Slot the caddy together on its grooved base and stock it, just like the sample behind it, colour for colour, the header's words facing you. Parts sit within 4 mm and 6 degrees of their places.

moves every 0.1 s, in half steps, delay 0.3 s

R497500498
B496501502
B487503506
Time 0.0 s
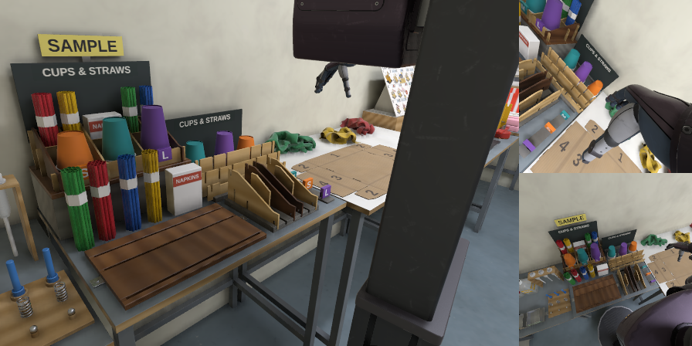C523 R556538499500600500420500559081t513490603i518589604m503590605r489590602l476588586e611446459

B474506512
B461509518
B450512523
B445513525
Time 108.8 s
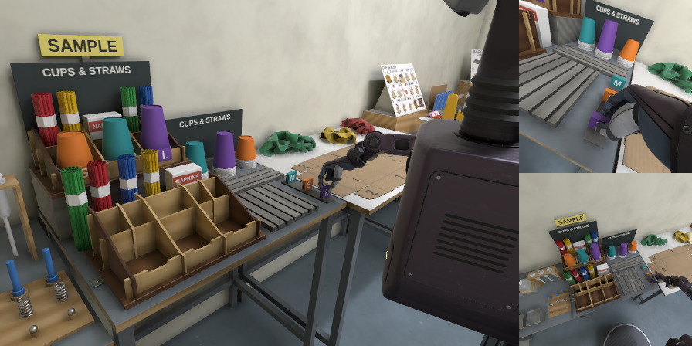C523 R555608480471591472431500572008t513528604i520548605m506548605r492534553l483533548e635558433

R498454496r500500498l500500498e504504495
R489442484
R476442469t500509497r500500498l500501498
R454450445
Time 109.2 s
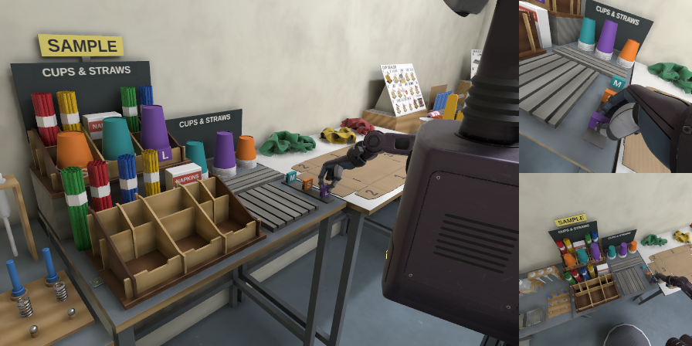C523 R555603480471591472431500572008t513528604i520548605m505548605r492533551l482533546e635559432

R438456426
R428466416r500501499l500501499e484490518
R425472413500498500500e475490526
R422476414e466484535
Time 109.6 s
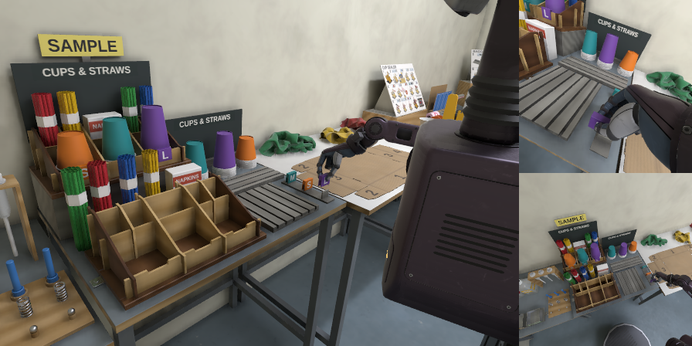C523 R549594472471591472431500572008t513528604i520548605m505548605r492533549l482534544e635556433

R423480416e453478542
R418484416r500501499l500501500
R420488417
R418494416
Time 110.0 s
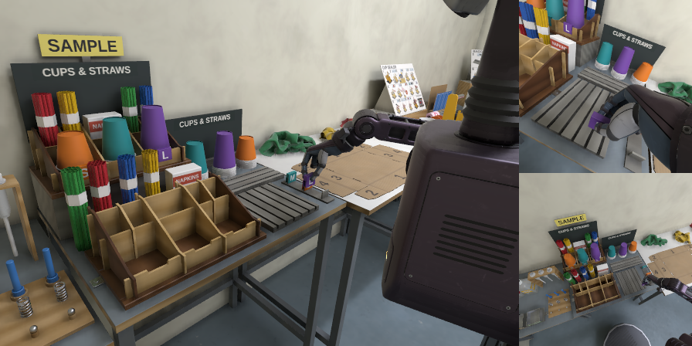C523 R532588452471592472430500572008t513528604i520548605m505548605r492534548l482534543e628552440

R420498417
R420504417m500494497r499501499
R420512417
R420524417e356464521
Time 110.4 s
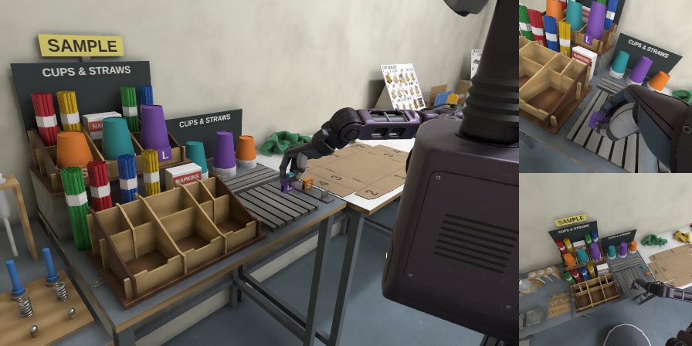C523 R516586436472592472430500572008t513528604i520548605m505548605r492535547l482535543e609543451

R425532420e352472506
R438534433e377488497
R453532447e406506492
R475520471
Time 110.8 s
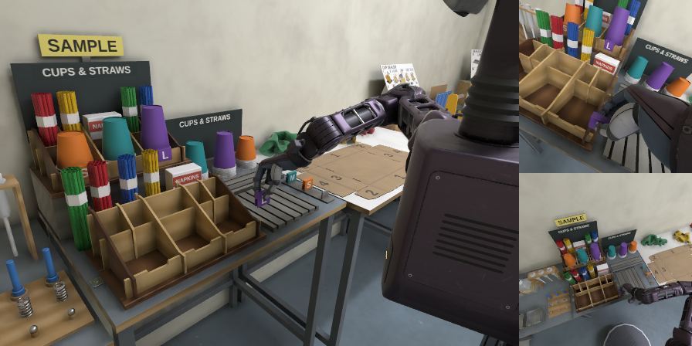C523 R501590421472592472430501572008t513528604i520548605m506548605r491536547l482535543e580535456

hold
hold
R501498498
hold
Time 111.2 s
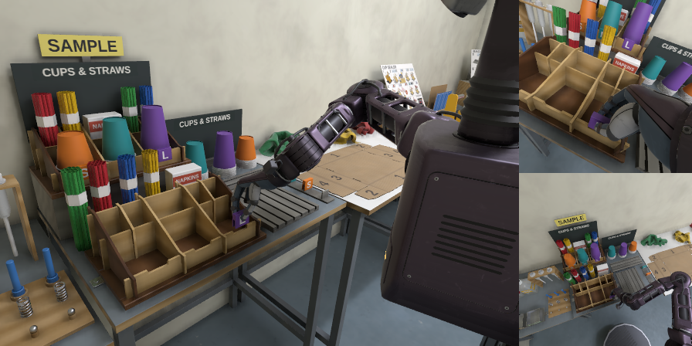C523 R493595413472592472430501572008t513528604i520548605m506548605r491536547l482535543e567536455

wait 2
R501500498
hold
R501500498
hold
Ri500497499m499494497
hold
R501506498500498500500
R500516500
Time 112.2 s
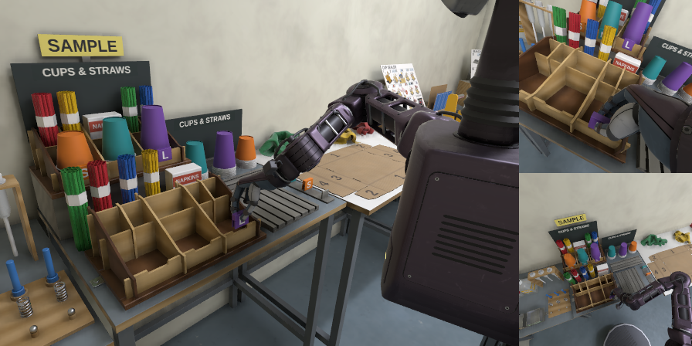C523 R493595413471591471430501572008t513528604i520548605m506548605r491536547l482535543e567536455

R500524500
R498526499
R500528497
R500530497
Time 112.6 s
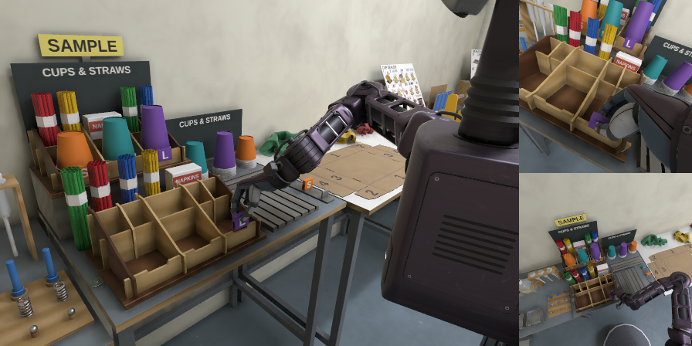C523 R493598413472591471430501571008t513528604i520548605m505547605r491536547l482535543e567538455

R500526497
hold
hold
R501500498
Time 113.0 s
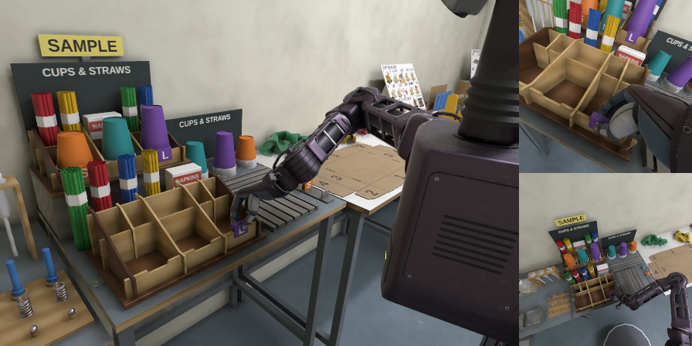C523 R493603413472591471430501571008t513528604i520548605m505548605r491536547l482535543e566541455

hold
Rt500507498i499498499m500495498
R500498497t500502500i500499500m500498500
Rt500499500i500501500m500501500
R500498497t500497500i500503500m500503500
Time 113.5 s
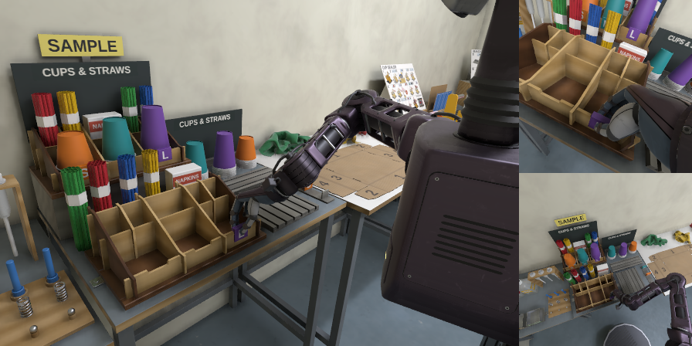C523 R493604413472591471430501571008t513528604i520548605m505547605r491536547l482535543e566542455

R501494498t500495500i500505500m500505500
R501482498t500491500i500510500m500511500r500499503l501498502
R500468500t500494500l500499502e509476502
R506454509t500497500r500499505l500498504e525468504
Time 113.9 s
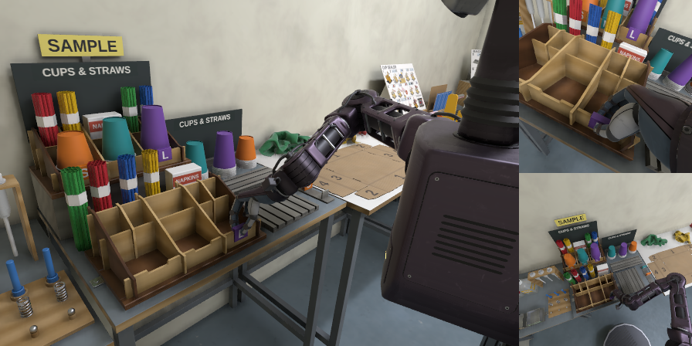C523 R493604413472591471430501571017t513523605i520552605m506552605r491536547l482535543e566541455

R516448525l500499503
R534456551
R549472575r500500502l501500501
R558490589l501500501
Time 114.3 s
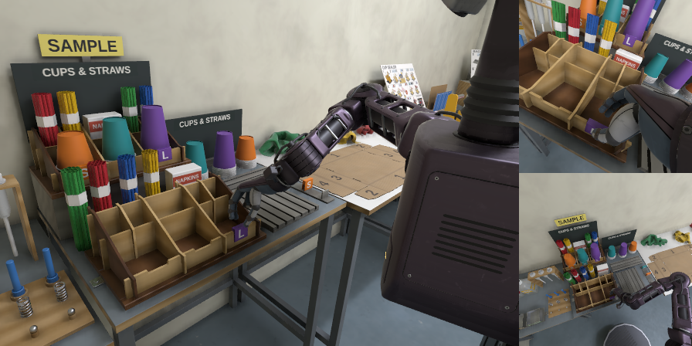C523 R495595417472591471430501571029t512518605i520559605m506560605r491534552l481533547e571536456

R560500596r500500502l501500501
R559508597l500500501
R559510597l500500502
R558510599r500500501
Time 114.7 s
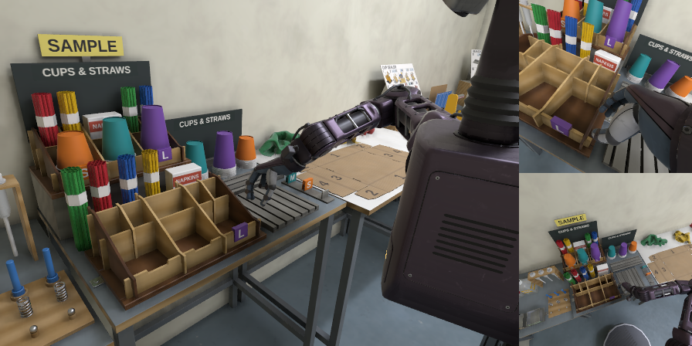C523 R507593435471591471430501571029t512518605i520559605m506560605r491534554l482533549e596539455

R557510601
R558510602
R559512597
R562514597
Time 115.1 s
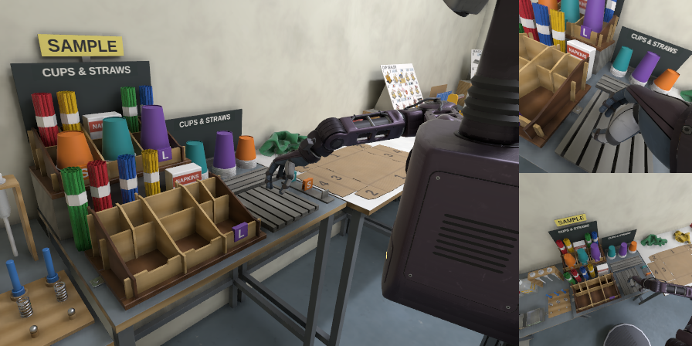C523 R518595454471591471430501571029t512518605i520559605m506560605r491534555l482533550e614545449

R562516597e525512484
R562516594e514510491
R560516593e506508495
R554516581
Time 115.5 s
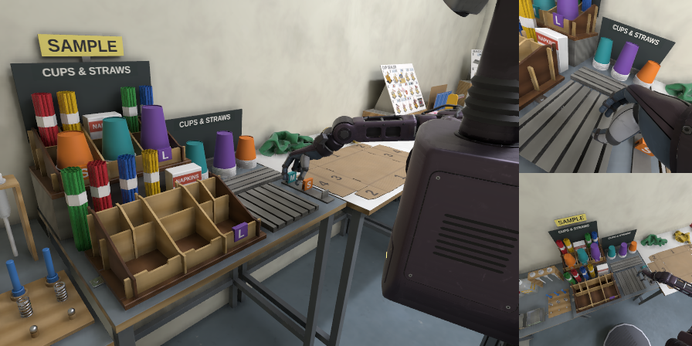C523 R531597474471591471430501571029t512518605i520559605m506560605r491534555l482533550e622548445

R542512564
R522506534
R507502510
hold
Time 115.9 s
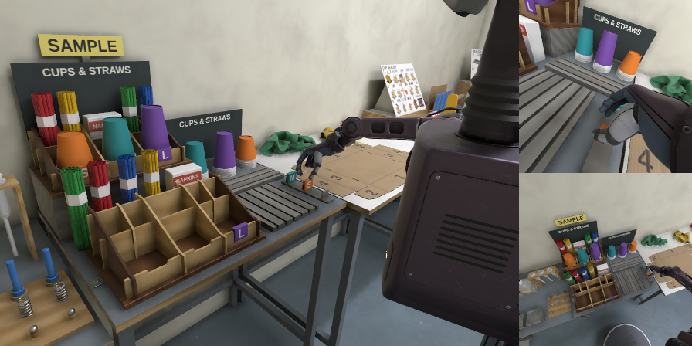C523 R542601491471591471430501571029t512518605i520559605m506560605r491534555l482533550e622549445

hold
R498498499500502500500
R498504499t500506500i500495500m500495500
R500526497502502501500
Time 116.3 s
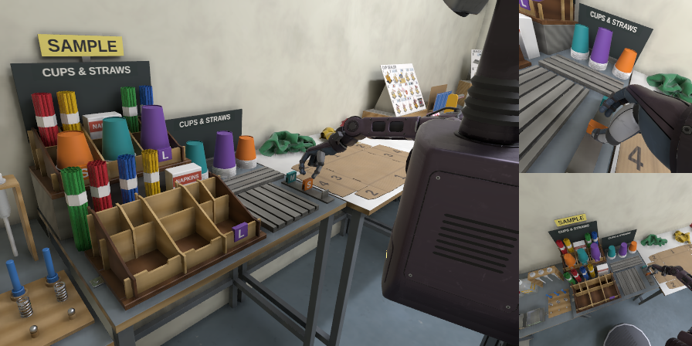C523 R543601492471591471430500571029t512518605i520559605m506560605r491534555l482533550e621549445

R500546497t500506500i500495500m500495500
R501536498t500505500i500495500m500495500
Rt500505500i500495500m500495500
R500500497t500505500i500495500m500494500
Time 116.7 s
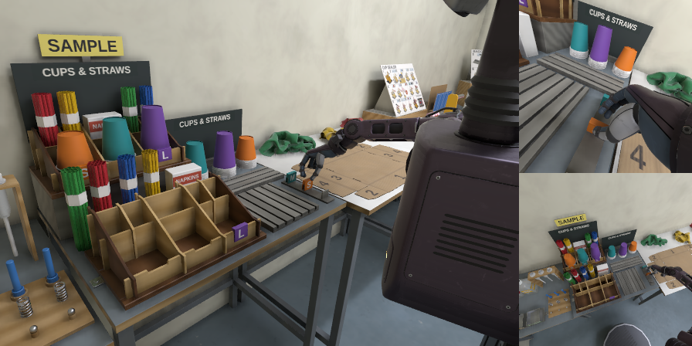C523 R543606492470591472431500572018t513524605i520555605m505555605r491534555l482533550e621549445

Rt500505500i500494500m500494500
Rt500500499i500496500m500494500
Rt500506498i499498499m500498499
Rt501512496i499497498m499497497r500500498l500500498
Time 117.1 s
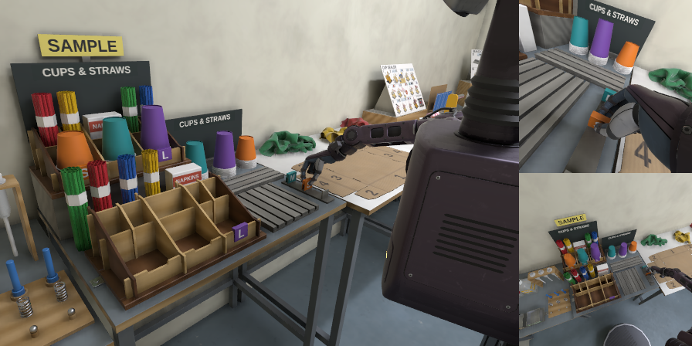C523 R544608492470591472431500572009t513528605i521549606m506549606r491534555l482533550e620549446

Rt501513496i499497498l501500498
Ri499495499m499496498r500500498
R498498496t501510497i499495498m500495498r500500498l501501498
Ri499494498r500500498l501500498
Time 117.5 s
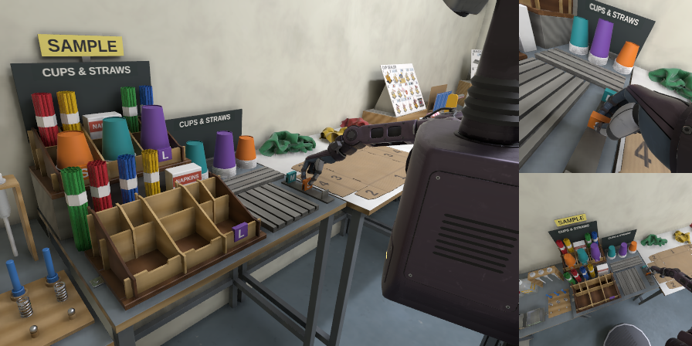C523 R544608492470591472431500572008t513529604i520549605m505549605r491534554l482533549e620549446

R497500498r500500498l500500498
hold
Rr500500498l500500498
R500498497
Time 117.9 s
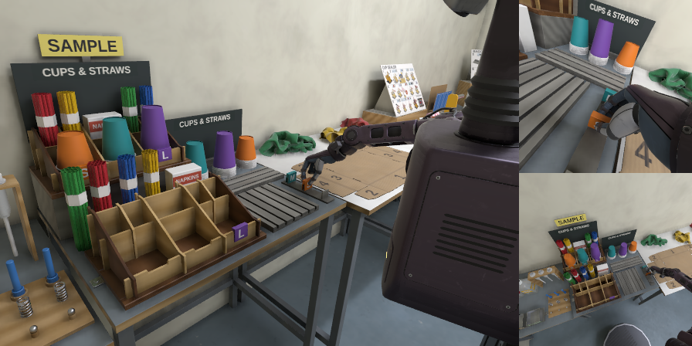C523 R543608492470591472431500572007t513529604i520549605m505549605r492534551l482533546e620549446

R500486497
R500464497r500501498l500501498
R491446486
R479442469
